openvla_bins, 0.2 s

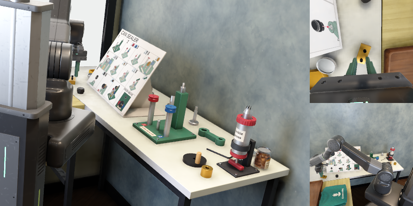R -393 -138 2081, -14 94 32, -84 6 -54, 26. Base. Camera 642, 14 -93 -33

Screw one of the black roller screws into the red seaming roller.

128 128 128 128 128 128 0 128 128 128
